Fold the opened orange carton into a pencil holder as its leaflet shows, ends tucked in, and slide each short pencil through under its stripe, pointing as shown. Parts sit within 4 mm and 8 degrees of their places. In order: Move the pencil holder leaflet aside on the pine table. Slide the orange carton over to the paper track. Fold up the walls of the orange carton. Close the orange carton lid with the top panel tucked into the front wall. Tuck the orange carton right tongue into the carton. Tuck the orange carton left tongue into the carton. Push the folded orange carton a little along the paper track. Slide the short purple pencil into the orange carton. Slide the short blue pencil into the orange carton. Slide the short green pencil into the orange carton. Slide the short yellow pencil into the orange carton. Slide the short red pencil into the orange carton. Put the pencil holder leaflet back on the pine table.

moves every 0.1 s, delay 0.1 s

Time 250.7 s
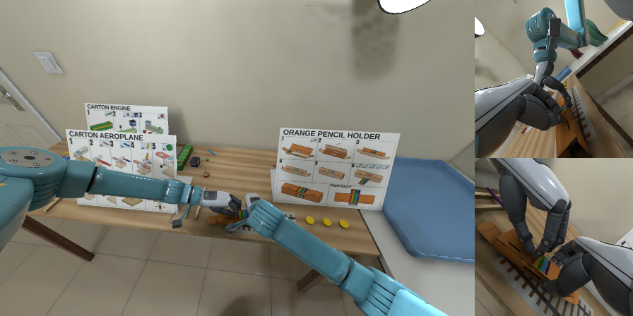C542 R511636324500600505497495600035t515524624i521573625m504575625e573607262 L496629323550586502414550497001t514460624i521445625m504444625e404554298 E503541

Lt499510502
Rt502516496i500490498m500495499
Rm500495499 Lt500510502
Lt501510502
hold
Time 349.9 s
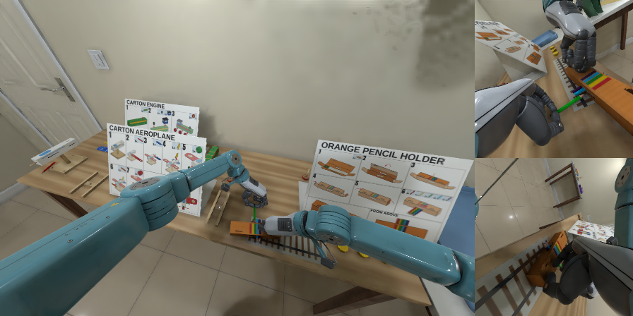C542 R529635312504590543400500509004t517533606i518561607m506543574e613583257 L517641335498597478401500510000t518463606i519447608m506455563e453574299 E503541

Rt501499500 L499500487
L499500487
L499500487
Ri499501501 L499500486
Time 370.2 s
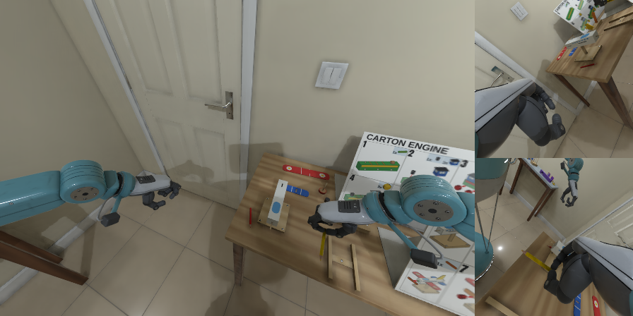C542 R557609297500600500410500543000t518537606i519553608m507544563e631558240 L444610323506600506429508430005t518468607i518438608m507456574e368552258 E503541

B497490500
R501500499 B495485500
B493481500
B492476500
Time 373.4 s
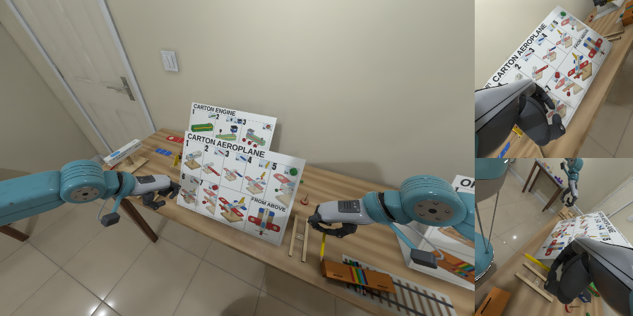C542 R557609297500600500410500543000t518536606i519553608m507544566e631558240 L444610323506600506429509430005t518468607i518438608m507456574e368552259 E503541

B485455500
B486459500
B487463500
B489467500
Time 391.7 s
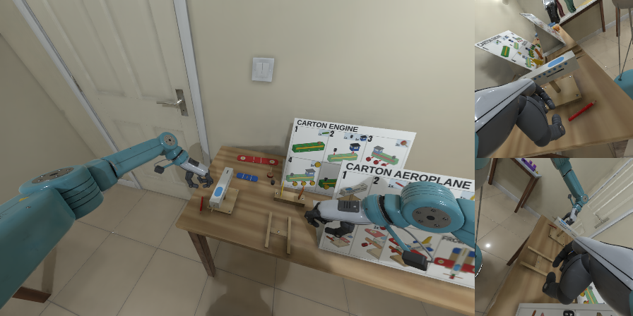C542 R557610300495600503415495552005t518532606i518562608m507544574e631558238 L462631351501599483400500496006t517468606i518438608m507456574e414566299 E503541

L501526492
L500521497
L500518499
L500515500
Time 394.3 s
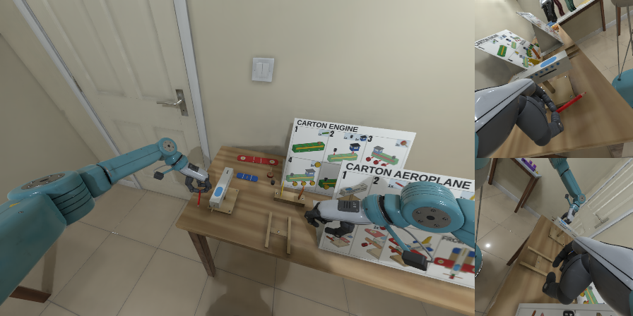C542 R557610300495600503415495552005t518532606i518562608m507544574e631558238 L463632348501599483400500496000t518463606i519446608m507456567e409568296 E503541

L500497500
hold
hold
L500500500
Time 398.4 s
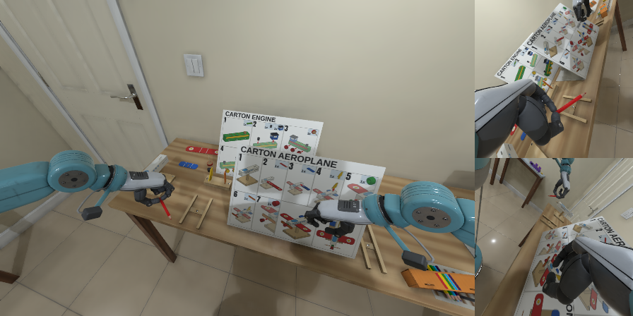C542 R557610300495600503415495552005t518532606i518562608m507544574e628558239 L441606321504600503420505440000t518463606i519447608m507456566e364549259 E503541

B485429501
B485428501
B485428501
B485429502
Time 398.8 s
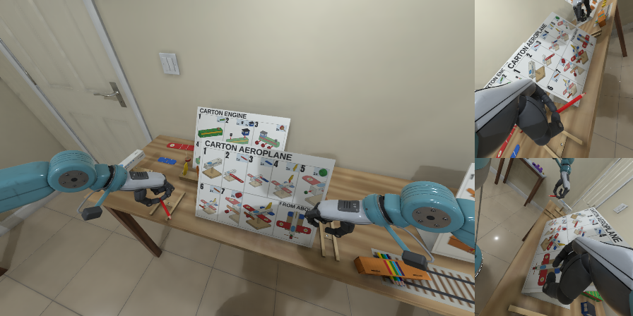C542 R557610300495600503415495552005t518532606i518562608m507544574e627558239 L441606321504600503420505440000t518463606i519447608m507456566e364549258 E503541

B486430502
B486431501
B486432501
B486434501
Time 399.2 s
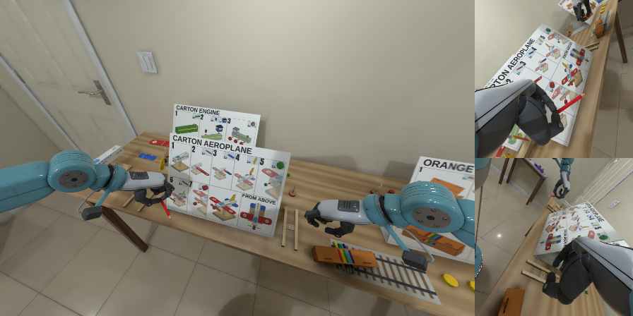C542 R557610300495600503415495552005t518532606i518562608m507544574e628558239 L441606321504600503420505440000t518463606i519447608m507456566e364549258 E503541

B486437501
B487440501
B488443501
B489446501
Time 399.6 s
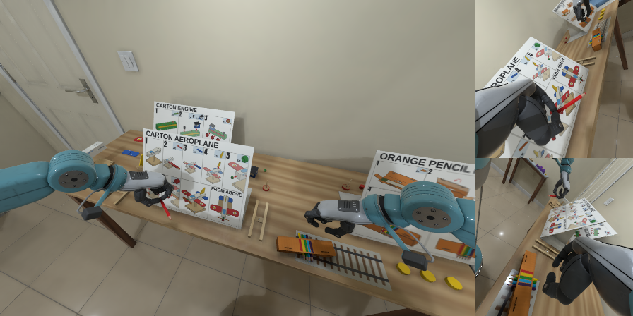C542 R557610300495600503415495552005t518532606i518562608m507544574e628558239 L441606321504600503420505440000t518463606i519447608m507456566e364549258 E503541

B490450501
B491454501
B491459501
B492463501
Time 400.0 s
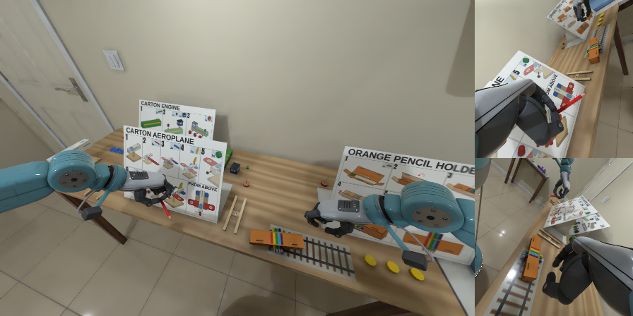C542 R557610300495600503415495552005t518532606i518562608m507544574e629558238 L441606321504600503420505440000t518463606i519447608m507456566e365549258 E503541

B493468501
B494473501
B495478500
B497483500
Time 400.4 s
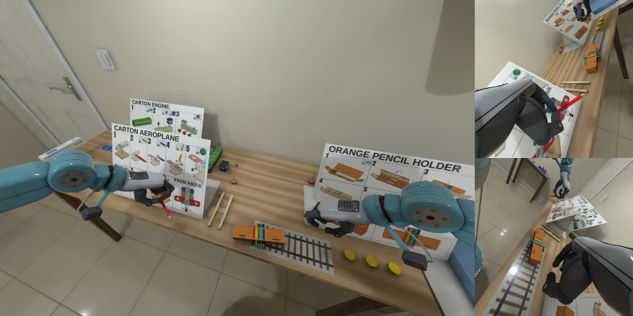C542 R557610300495600503415495552005t518532606i518562608m507544574e630558238 L441606321504600503420505440000t518463606i519447608m507456566e366549258 E503541

B498488500
B499493500
hold
hold
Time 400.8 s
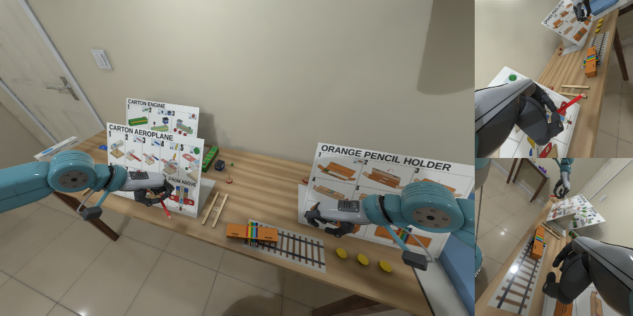C542 R557610300495600503415495552005t518532606i518562608m507544574e631558238 L441606321504600503420505440000t518463606i519447608m507456566e367549257 E503541

hold
hold
hold
R498502500501501500500 L513502499500502500500
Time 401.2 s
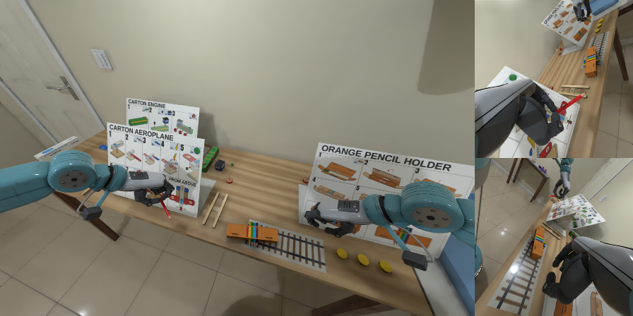C542 R557610300495600503415495552005t518532606i518562608m507544574e631558238 L441606321504600503420505440000t518463606i519447608m507456566e368549257 E503541

R496503501 L528504498500505501500
R495505502501502499500 L543507497499508501500
R495506502502502499500 L553508497499510501500
R493507501502503500500 L560509496500511501500
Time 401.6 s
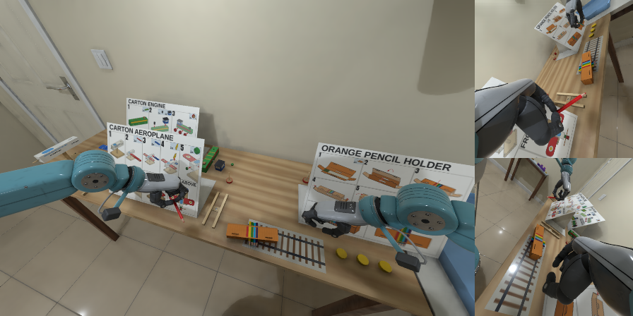C542 R555612300496600504416495554005t518532606i518562608m507544574e631560238 L454608320503600502415504447000t518463606i519447608m507456566e371552265 E503541

R493507502502503500500 L563509495500512501500e536515546
R492508503503503499500 L564510495500512501500
R491509503503504499500 L563510496500512501500
R490510502503504499500 L563511497499512501500t501496498i501504498
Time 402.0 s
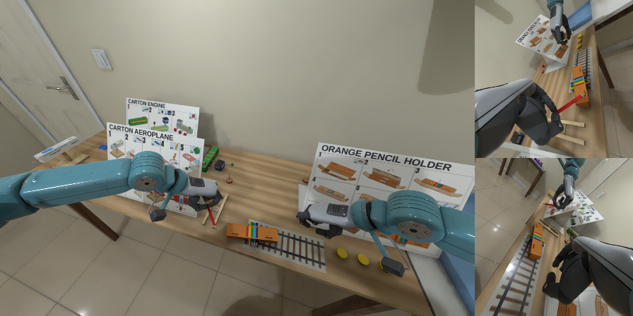C542 R552615301497600508418493557005t518532606i518562608m507544574e630563240 L480612318502600501407502463000t518463606i519447608m507456566e386559283 E503541

R489510502503504499500 L561512500499513501500i501504497m500500499
R490509503503504499500 L552515506498513501500t500495498i501505497m500499498
R491509503503504499500 L541519514497514501500t500495497
R491508502503504499500 L528523522495514502500i501506496m500499498
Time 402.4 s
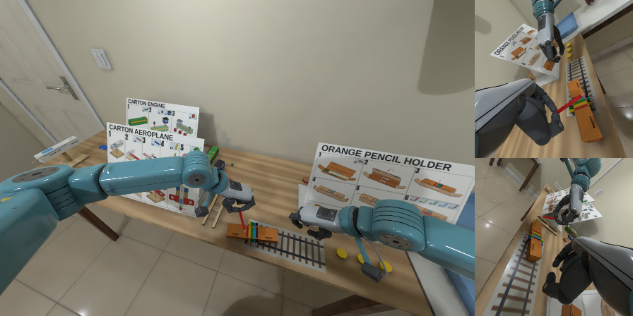C542 R548619303499599512421492561005t518532606i518562608m507544574e627569242 L503618319499600498402499480000t518463606i519447608m507455564e408564297 E503541

R492507502503503499500 L518525528493514502500
R493507502503503499500 L510526532493513502500
R494506502 L505525533493512502500
R495504501502502500500 L502521529494510501500
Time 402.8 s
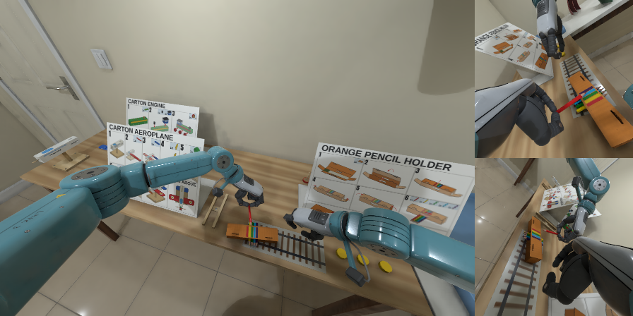C542 R545622304502599516424491565005t518532606i518562608m507544574e624574243 L511628330495599488400495501000t518463606i519447608m507455563e427569301 E503541

R496503501 L501517522496508501500
R497502501501501500500 L500512513498505501500
R499502501 L500506507
L499502504500501501500
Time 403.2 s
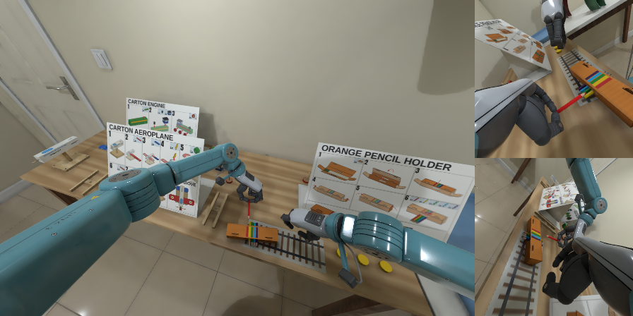C542 R543623304502598517425490566005t518532606i518562608m507544574e623577243 L511634337492598482401494511000t518463606i519447608m507455563e443571301 E503541

L500501502t501496499i501504498
Lt500498499i500503498m500501501
Lm500501502
Lm500501503
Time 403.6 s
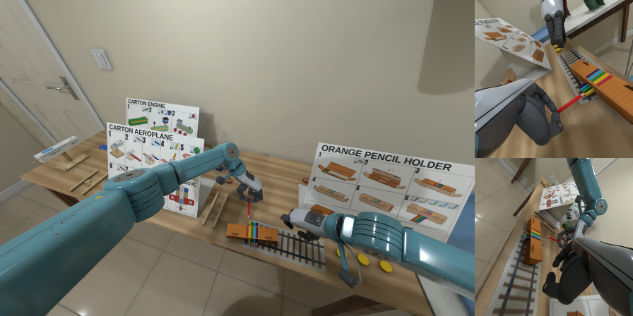C542 R543623304502598517425490566005t518532606i518562608m507544574e623577243 L511635338492598483401494512000t518463606i519447608m507455563e446571301 E503541

hold
hold
R493503501502494498500 L500503500
R486506502505487495500 L500506500499501500500
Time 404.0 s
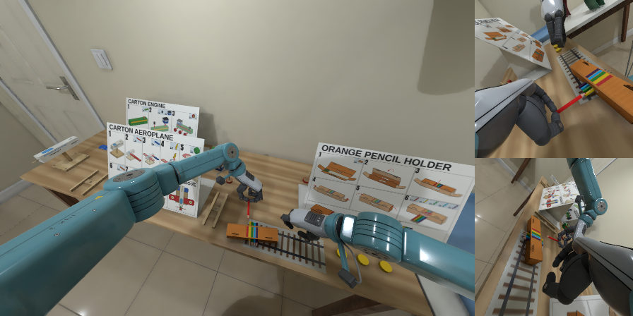C542 R543624304502598518425490565005t518532606i518562608m507544574e623577243 L511635338491598483401493512000t518464606i519447608m507456566e446571301 E503541

R479509504508480492500 L500509501498502500500
R475511505510476491500 L501509500497502500500
R473513506511474491500 L501509499497501500500
R474512506510475491500 L501509498498501500500
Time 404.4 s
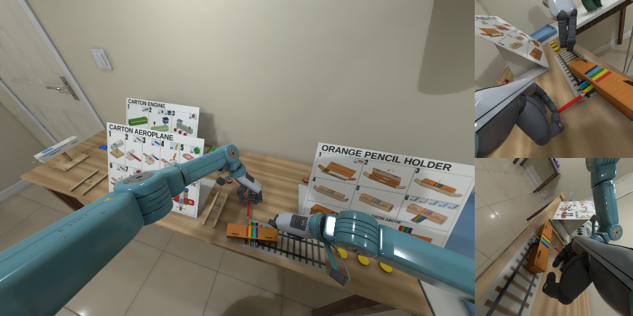C542 R534628306506595530408493539005t518532606i518562608m507544574e618582249 L511638338491597480401494514000t518464606i519447608m507456566e451571300 E503541

R480511504508479492500 L500506497499501500500
R487510503506485495500 L499503495
R493512501503492498500 L499501494
R497513501 L499501493
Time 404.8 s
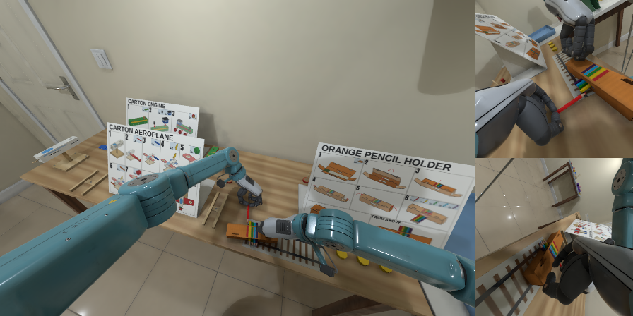C542 R527632309505591542401499513005t518532606i518562608m507544574e613584256 L511641336491597478401494515000t518464606i519447608m507456566e453572299 E503541

R499510500 L499500493
L499500493
L499500490e487500501
Ri499501501 L499500487e483500501
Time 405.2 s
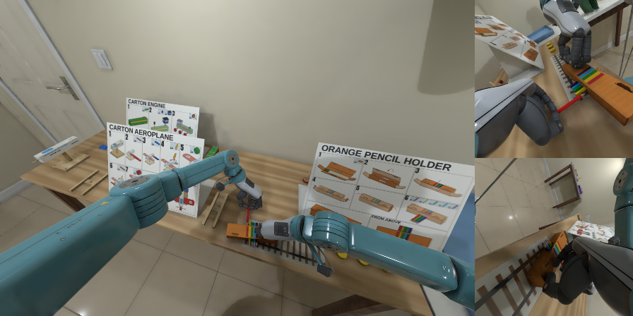C542 R527635309505590542401499512005t518532606i518561607m507544574e612586256 L511641333491597479401494515000t518464606i519447608m507456566e448574299 E503541

L499500486
L498501486
R500501500 L498500486
L498500485
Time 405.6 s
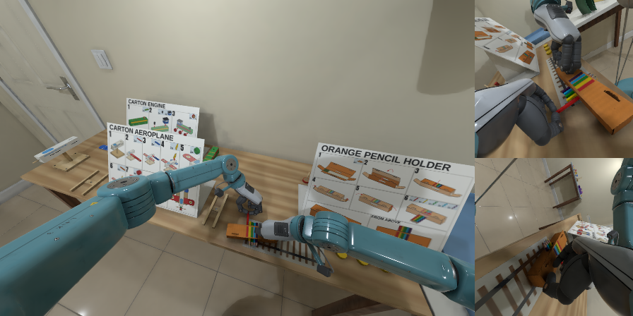C542 R526635309504591542401499512005t517532606i518561607m507544574e612586256 L510641328491597479401494515000t518464606i519447608m507456566e441575300 E503541

L499500485
L499500487
L499500492
hold
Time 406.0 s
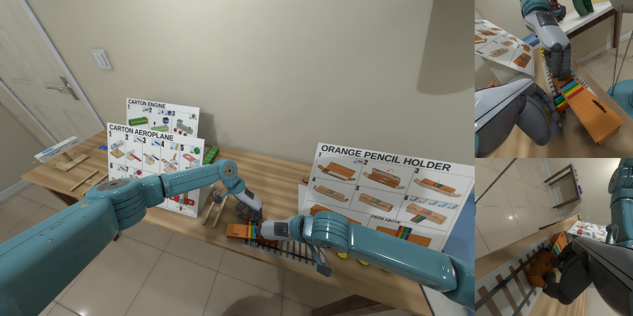C542 R526635309504591542401499512005t517532606i518561607m507544574e612586256 L510641322491597479401494515000t518464606i519447608m507456566e435576299 E503541

L500500500499500500500
Ri499502502
hold
Lt500499499i500501499
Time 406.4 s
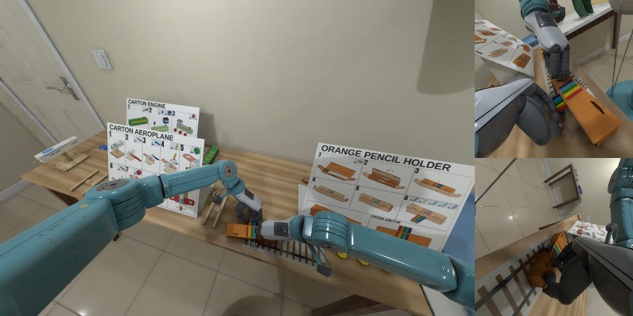C542 R526635309504591542401499512005t517532606i518561607m507544574e612586256 L510641322491597478401494515000t518464606i519447608m507456566e435576299 E503541

Lt500501500i500501500
L500500500i500499500
Rt501500501 Lt500502500i500498500
Lt500503500i500497500
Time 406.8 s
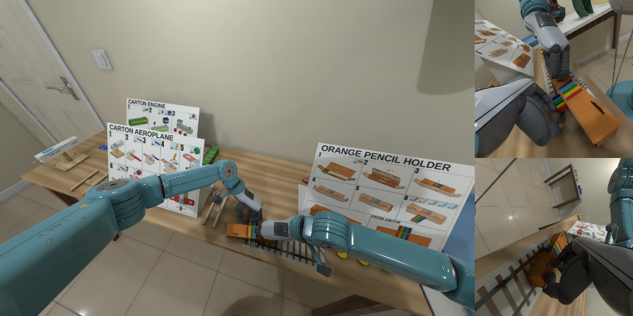C542 R526635309504591542401499512005t517532606i518561608m507544574e612586256 L510641322491597478401494515000t518464606i519446608m507456566e435576299 E503541

Lt500505500i499493500m500500502
Rt501500500 Lt500503500m500501505
Ri499502501 Lt500501500i499495500m500500506
Lm499500505
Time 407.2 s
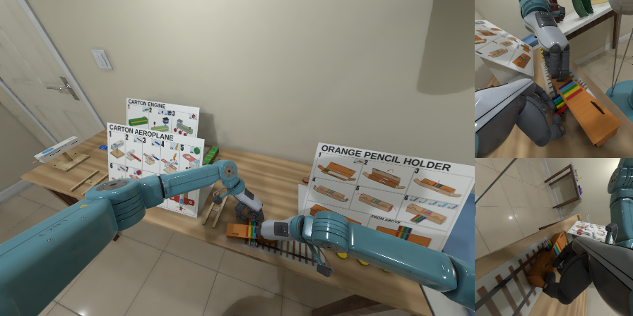C542 R526635309504591542401499512005t518532607i518561608m507544574e612586256 L510641322491597478401494515005t518468606i518440608m507457569e435576299 E503541

hold
L501500504m500500502
Ri499503501 L501501512
Rt500499500 L497503515
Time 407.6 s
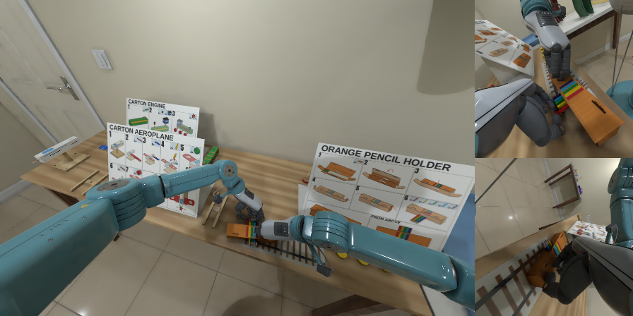C542 R526635309504591542401499512005t518533606i518561608m507544574e612586256 L510641323491597478401494515006t518468606i518438608m506457573e435576299 E503541

L489504511
L487503504
L491501499
Ri499502502 L497501494
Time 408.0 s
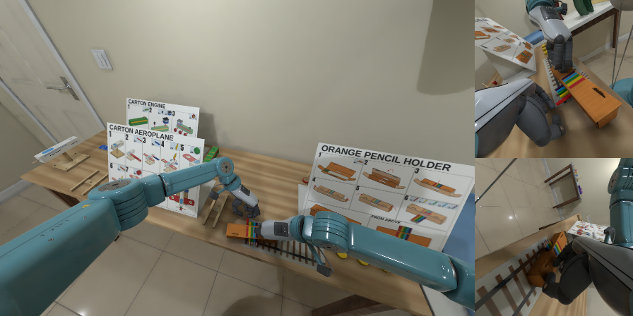C542 R526635309504591542401499512006t518532606i518562608m507544575e612586256 L506642326491597478401494515006t518468606i518438608m507456574e436576299 E503541

Ri499501502 L499500492
L499500491
L499500493
L499500495
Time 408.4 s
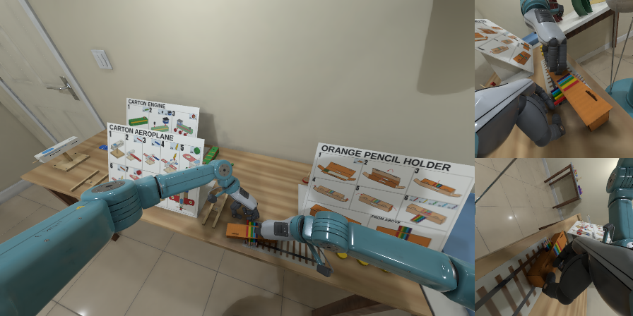C542 R526635309504591542401499512006t518532606i518562608m507544575e612586256 L505642323491597478401494515006t518468606i518438608m507456574e433577299 E503541

hold
R501498500 L500498502
R501492500 L501494507
R501484500i500501500 L502486509
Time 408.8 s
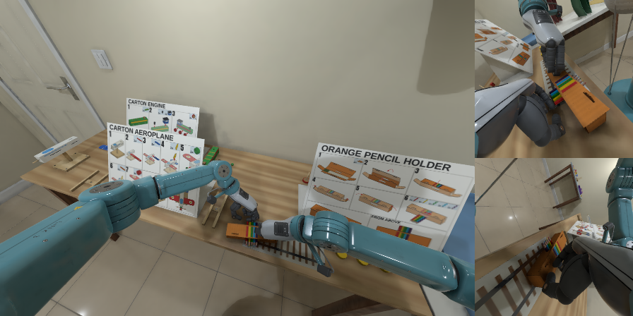C542 R526635309505591542401500512006t518532606i518563609m507544575e612585256 L505642323491597478401494515006t518468606i518438608m507456574e432577298 E503541

R500477500i500499499 L501478507e499486507
R500479500 L501479504
R500486500t500501500 L500486502
R500494500i500499499 L500494500
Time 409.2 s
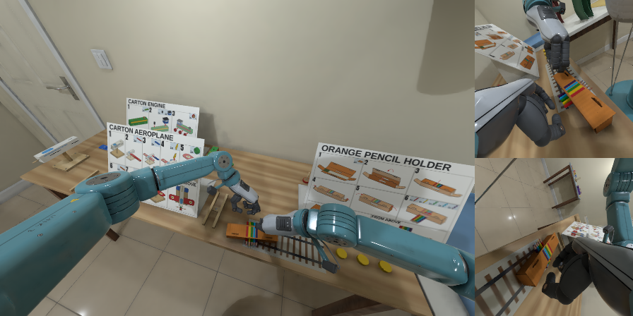C542 R527626309505591542401500512006t518532606i518562609m507544575e613583258 L506634325491597478401494515006t518468606i518438608m507456574e432572300 E503541

R500498500
hold
hold
R506495501496506502500 L499489497
R512489502492513505500 L498478493501499500500
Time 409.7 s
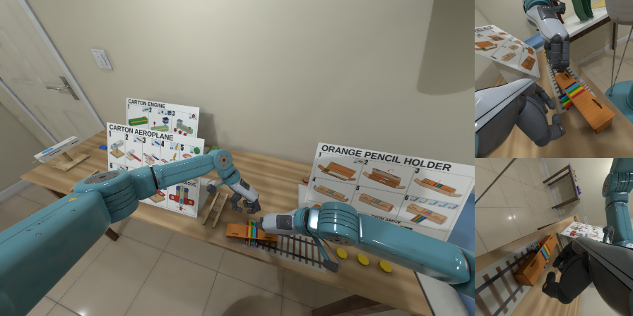C542 R527625309505591542401500512005t518533606i518562608m507544575e613582258 L506633325491597478401494515006t518468606i518438608m507456574e431572301 E503541

R519482503488520507500 L494471488505493499500
R524478504486525509500 L489470483509485499500
R527476505484527510500e516481491 L480472481514478498500
R528476505483528511500 L472475480516474496500
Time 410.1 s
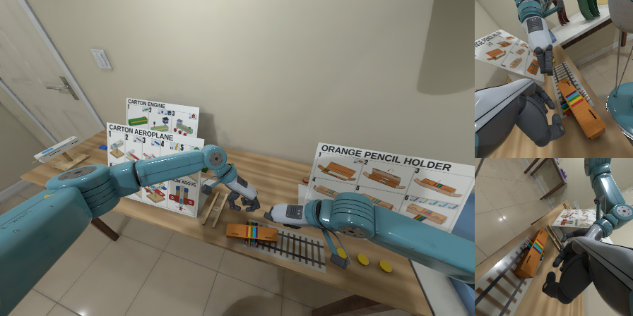C542 R534619309505596526408494538005t518533606i518562608m507544575e617579255 L503622321493598484400494504006t518468606i518438608m507456574e419567300 E503541

R533474507486529509500 L461479483512477495500
R537471508489529507500 L451484490506483495500
R542468510493529503500 L444489498502487496500
R545467512496528500500 L441493501501489497500e452486459
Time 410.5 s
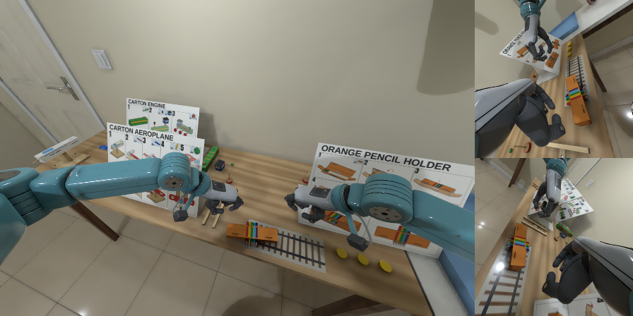C542 R547608311498600506432494573005t518533606i518562608m507544575e624570251 L488614316502600501404502472006t518468606i518438608m507456574e394561290 E503541

R545467512497527499500 L442495503501490497500e458483458
R544469512498525499500 L445495503500491497500
R538473511498521499500 L453496504500493498500
R530479508499517499500 L462497503500494499500
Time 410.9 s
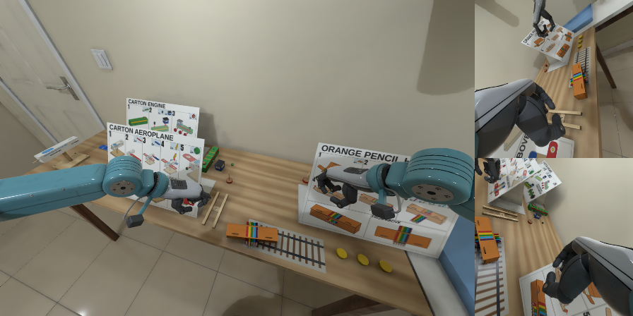C542 R566594316499600501465498594005t518533606i518562608m507544575e629560245 L464611317507600503410507458006t518468606i518438608m507456574e376555272 E503541

R518488505499511499500 L477499502
L491499500500499500500
hold
hold
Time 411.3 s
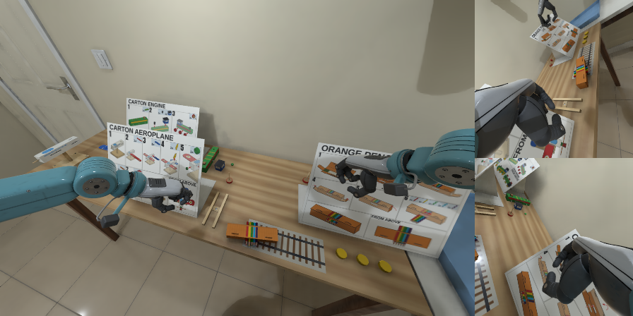C542 R574589318500600500481500598005t518533606i518562608m507544575e630557245 L454610318508600504412509453006t518468606i518438608m507456574e371552264 E503541

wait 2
R500500500
Rt500498503i500502504m500500502
Rt500489512i498514514m499503517
Rt500476517i499529517m497522540
Rt499463514i502537511m498544545
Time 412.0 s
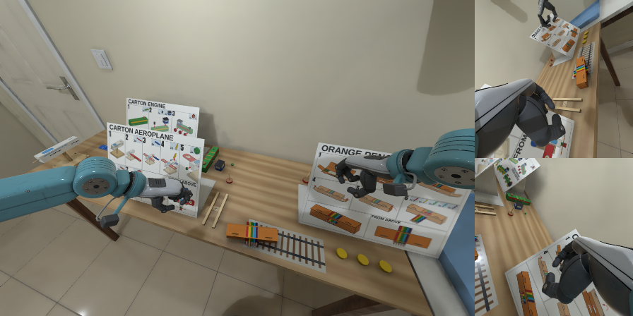C542 R574589318500600500481500598010t518530611i517566614m506543579e630557245 L454610318507600504412508453006t518468606i518438608m507456574e371552264 E503541

Rt499470506i504529502m499554533
Rt498479500i505515499m500543513
Rt498490498m500524502
Ri501502500m500510499
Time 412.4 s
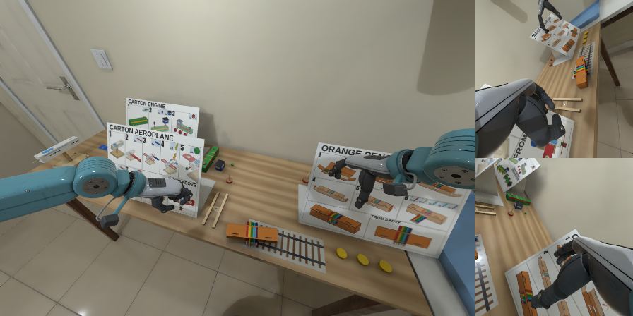C542 R574589318500600500481500598092t517493624i520604624m504596626e630557245 L454610318507600504412508453006t518468606i518438608m507456574e371552264 E503541

Rm500504499
Rt500501500i500495501m500500499
R507495501500502500500t500507501i500490501m500493500
R517489503501505500500t500512501i500489500m500488500
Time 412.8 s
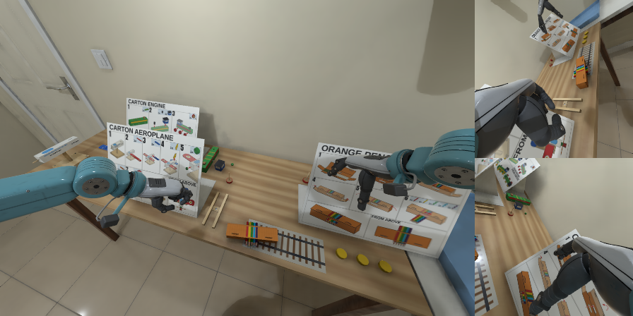C542 R574589318500600500481500598096t515488623i521603625m504606625e630557245 L454610318507600504412508453006t518468606i518438608m507456574e371552264 E503541

R528482504501509500500t499515501i500492499m500487500
R535477505501512500500t499513500i500492499m500488500
R540473506501514500500t500512500i500489500m500488500
R542472507501514500500t500512500i500488500m500488500
